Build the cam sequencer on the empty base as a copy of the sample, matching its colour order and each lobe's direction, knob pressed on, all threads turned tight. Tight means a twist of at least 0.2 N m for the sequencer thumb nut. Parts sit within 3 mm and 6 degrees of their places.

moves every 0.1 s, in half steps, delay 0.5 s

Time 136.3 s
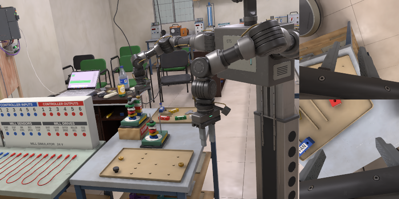C517 R483665784512599491439500421098e527567775 L545638532500600500422500438036e597542513

R547524557498476490500
R531514540499482493500
R516506522
hold
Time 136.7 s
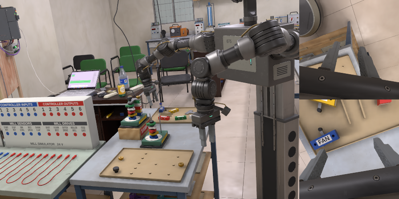C517 R495672800522597490460500408091e525572773 L545638532500600500422500438036e597542513

hold
hold
R498526499502500501500
R498550499
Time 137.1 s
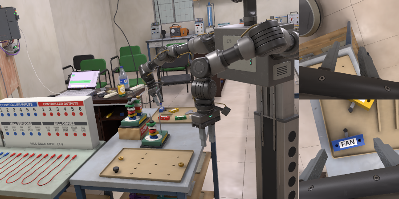C517 R504677811530595492476499403091e523583769 L545638532500600500422500438036e597542513

R500552500
R499540502
R500522500
R500506500
hold
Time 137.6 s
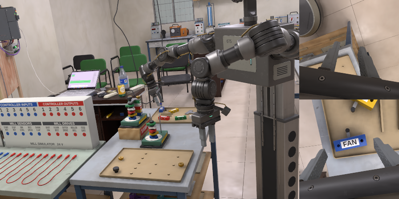C517 R504681811530595493476500403091e523588768 L545638532500600500422500438036e597542513

R500498500500500500467
hold
hold
hold
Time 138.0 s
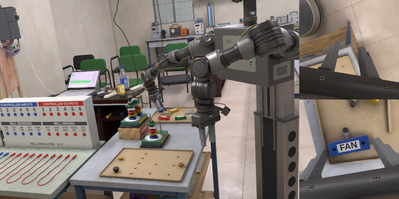C517 R504688811530595493476500403091e524593766 L545638532500600500422500438036e597542513

hold
hold
R499468497
R496438489503502499500
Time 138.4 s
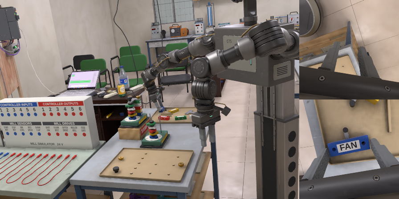C517 R504688811530595493476500403076e524593766 L545638532500600500422500438036e597542513

R490436457503512497500
R487452418504520495500
R481468398504524495500
R477478392505524493500
R477482392505526493500
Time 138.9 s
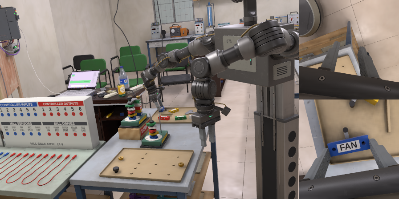C517 R504685811530595493476500403075e523591767 L545638532500600500422500438036e597542513

R478482390505528493500
R482480392506530496500
R488478388506530496500
R496472394507532494500
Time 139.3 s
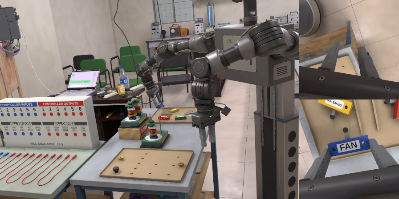C517 R500674794531595493462505408075e524574772 L545639532500600500422500438036e597542513

R501468392507534494500
R510464396508536492500
R520460398509540493500
R528456401509540493500
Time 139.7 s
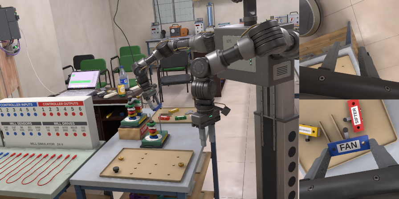C517 R495671773532594491446510416075e524572772 L545639532500600500422500438036e597542513

R533450403509542493500
R534450401508542492500
R532452401507544494500
R520456398503546497500e492486494
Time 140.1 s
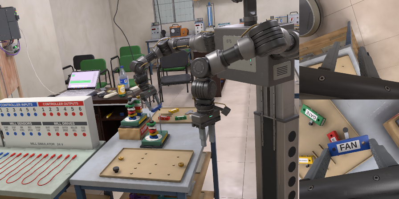C517 R496663748534593488425519436075e524570772 L545639532500600500422500438036e597542513

R507460394499548502500
R489468390495548511500
R473480390493548521500
R464492397493546525500
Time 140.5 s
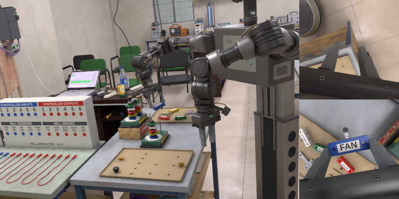C517 R502654729533593485412525460075e524568772 L545638532500600500422500438036e597542513

R462502407496542524500
R467510425498534521500
R475514443497526516500
R484512462499518513500
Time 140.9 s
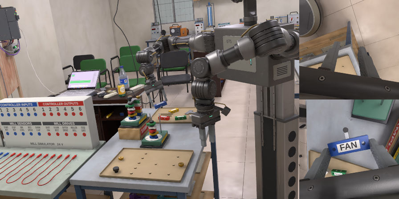C517 R502645704520595475402520497075e521566770 L545638532500600500422500438036e597542513

R490506478499510506500
hold
hold
R500500500499500502500
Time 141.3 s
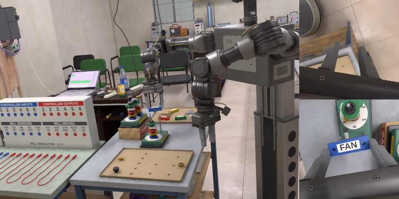C517 R494646686497596471403504525075e514568762 L545639532500600500422500438036e597542513

hold
R500500500500500500500
R502500501
R505500509
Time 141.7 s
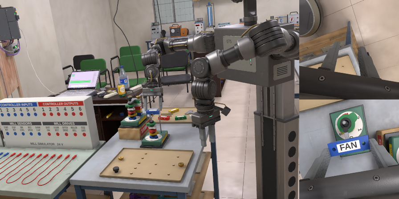C517 R492648682491595471405501531075e513569760 L545638532500600500422500438036e597542513

R506502516
R505502518
R504500515
R504500511
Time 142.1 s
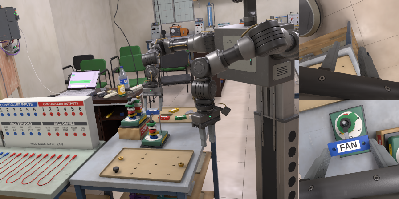C517 R492648682491595471405500531075e513569760 L545638532500600500422500438036e597542513

R502502505
R502506501
R500510500
R500520500
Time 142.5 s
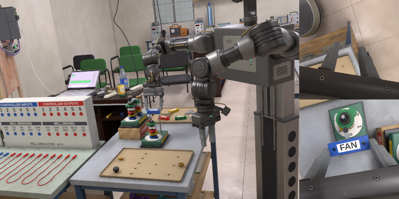C517 R494648685491595471405500531075e514569762 L545638532500600500422500438036e597542513

R500530500
R500542500500502500500
R502552501
R500558500e494516489
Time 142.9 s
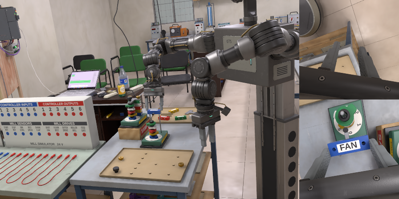C517 R494649686491595471405500531075e515570764 L545639532500600500422500438036e597542513

R500556500
R500556500
R502556501
R502554501
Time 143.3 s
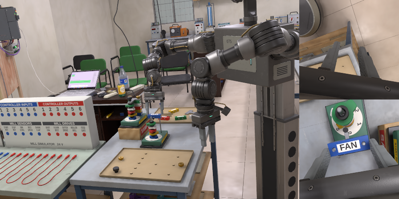C517 R494658686491595471405500532075e515573763 L545638532500600500422500438036e597542513

R502548501
R500534500
R499518502
R500508500
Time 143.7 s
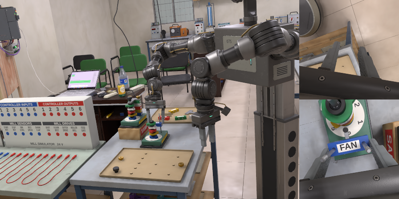C517 R494671686491595471405500532075e514578760 L545638532500600500422500438036e597542513

hold
hold
hold
R502502501501500498511
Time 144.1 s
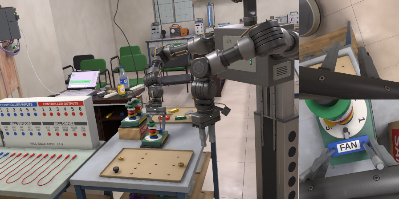C517 R494679686491595471405500532075e514581759 L545639532500600500422500438036e597542513

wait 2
R500500500
R498480499502498501500
R497448501502496501500
R493418501503488499500
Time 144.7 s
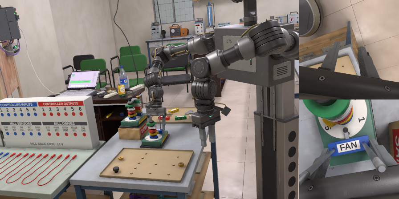C517 R494679686491595471405500532077e513582759 L545638532500600500422500438036e597542513

R489400504508480497500
R485396504512474498500
R482398505512470498500e484448487
R485420504512472498500e484460482
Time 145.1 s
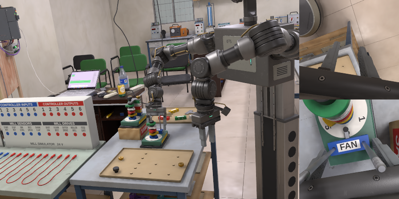C517 R494676686491595472405500531086e513579759 L545639532500600500422500438036e597542513

R487452505510474498500e483474479
R490480502508482497500e488488482
R495494502504492500500
hold
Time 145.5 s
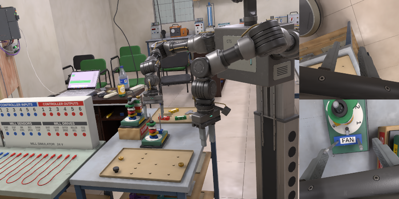C517 R491655687496597476401500516086e512569759 L545638532500600500422500438036e597542513

R500498500
hold
B500500497
B500500489
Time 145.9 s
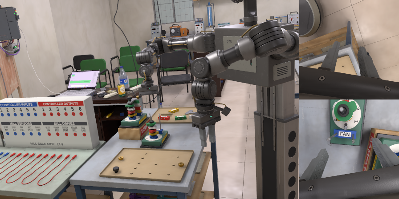C517 R489646688501598481400501500086e509566756 L545639532500600500422500438036e597543514

B500500476
L498500504 B500500464
R499502506 L498498506 B500500453
B500500443
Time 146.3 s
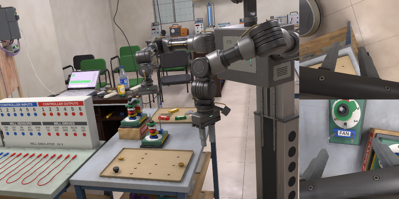C517 R489646688500598482400500500086e510566756 L545638532500600500422500438036e596542514

B500500436
R502500501 L499500502 B500500430
B500500425
B500500425
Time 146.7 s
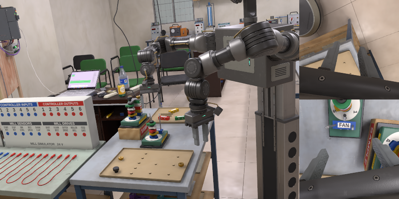C517 R492646700499598482400500508086e521566769 L535639540500600500417500445036e582543518

B500500425
R502498501 B500500427
B500500433
R501498498 B500500439
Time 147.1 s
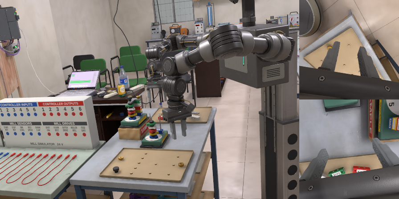C517 R502646725496598483403500525086e540566785 L516639560500600500408500460036e562543528

B500500448
L502500496 B500500458
R499500497 B500500468
R499500497 B500500481
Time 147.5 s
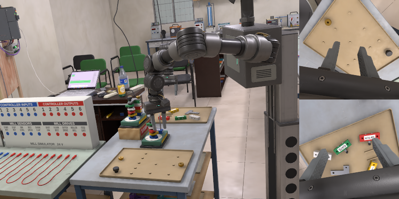C517 R525646756491598484413500549086e580566806 L496639593500600500401500484036e530543553

R497498497 L500500496
R497498497
hold
hold
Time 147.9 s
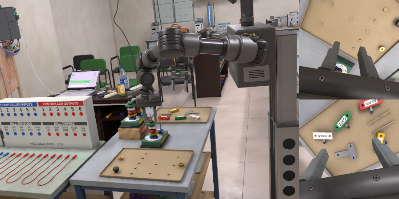C517 R541646771489598485421500561086e601566812 L489639614500600500400500499036e517543568

hold
R501502503500498500500
R494514508506484496500
R488530517511468494500
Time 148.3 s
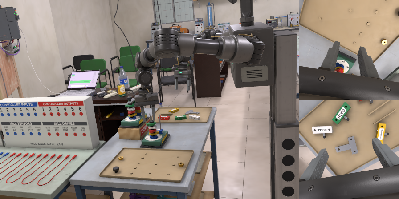C517 R543646773489598486422500563086e602566812 L488639617500600500400500501036e516543569

R483542525515454491500e449498482
R479548532519444491503e438496477
R476550535522442494500e443506475
R477552534523440497500e448514475
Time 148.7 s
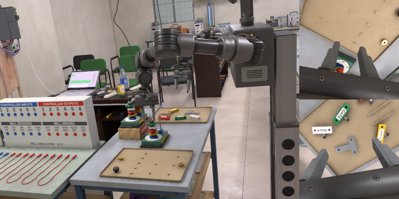C517 R543646773489598486421500561086e601566812 L488638617500600500400500501036e516543569

R477550534522442499500
R474550535523442501500
R472548534524442504500
R470546533524442506500
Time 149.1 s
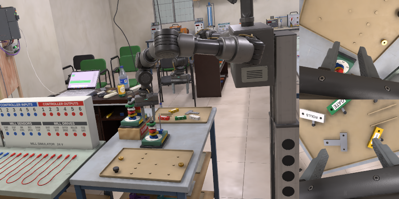C517 R539656779499600496404500529089e589567807 L488639617500600500400500501036e517543569

R473542532520446509500
R475536526518450510500
R482526521514462508500
R485516513508472508500
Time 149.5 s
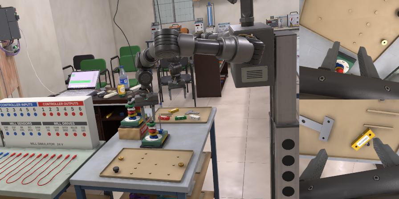C517 R535666786499599510400500491089e583570804 L488639617500600500400500501036e516543569

R493506506505486504500
hold
hold
R500500500
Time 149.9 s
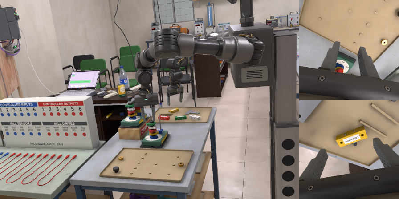C517 R528676793486596524414501448089e581575803 L488639617500600500400500501036e516543569

R500504500
R500526500e493508495
R500546500497500501500
R500548500
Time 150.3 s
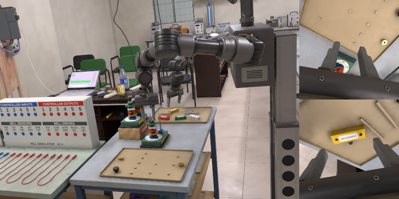C517 R527677794482595525419500441089e582576803 L488639617500600500400500501036e516543569

R502540501
R500522500
hold
hold
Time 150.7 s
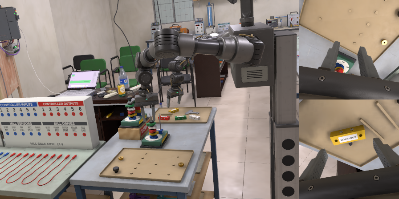C517 R527681794482595525419500441089e581578802 L488638617500600500400500501036e516542569

R501498498500502500469
hold
hold
hold
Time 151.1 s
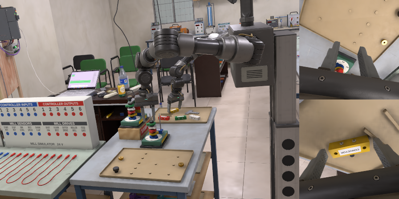C517 R527688794482595524419499441089e581581801 L488639617500600500400500501036e516543569

hold
hold
hold
hold
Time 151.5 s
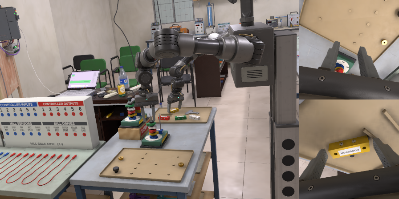C517 R527687794482595524419499442082e581581801 L488639617500600500400500501036e516543569

R498472490500492500500
R491446474500484500500
R483440445500468500500
R475452417500450500500e480472491
R468458403500442500500e470472485
R468458399500440500500
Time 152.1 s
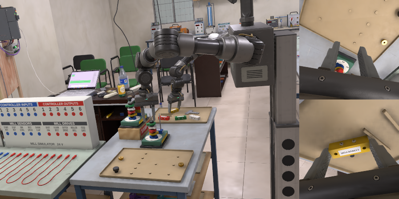C517 R527687794482595524419500441075e581580801 L488639617500600500400500501036e516543569

R467458401500440500500
R469458401500440500500
R470460402500442500500
R471458400498442499500
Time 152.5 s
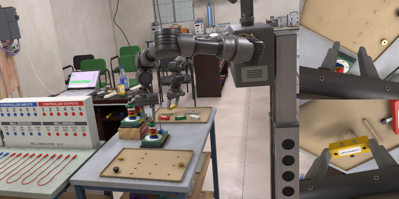C517 R522675781475595518439499421075e577574800 L488638617500600500400500501036e516543569

R472460403498442499500e460474465
R471458400500440500500e455468459
R473458401500440500500e454470456
R472456399500440500500e459472454
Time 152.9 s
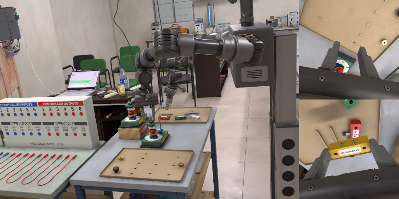C517 R516668762470595508474500403075e572570797 L488639617500600500400500501036e516543569

R473458401498442499500e457476449
R474462404498442499500e458474445
R473464401499440502500
R476474400500440500500
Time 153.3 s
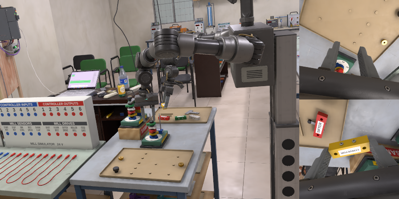C517 R508658738470595492524500403075e560563786 L488639617500600500400500501036e516542569

R476482405500444500500
R476492414500448500500
R481500433499458502500
R487504449499468502500
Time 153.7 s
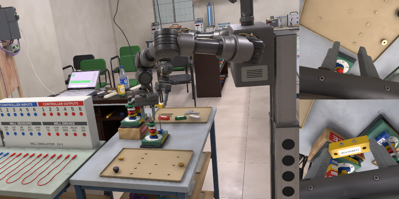C517 R502649716477595480564499423075e550558774 L488639617500600500400500501036e516543569

R492504468500480500500
R495502481500488500500
hold
hold
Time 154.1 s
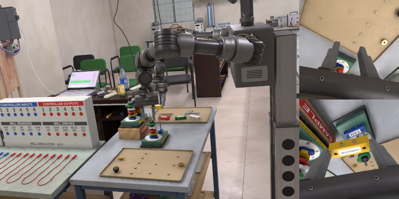C517 R497646697487595473589499455075e542556759 L488639616500600500400500501036e516543569

hold
R500500500
R501500498
R498502490500498500500
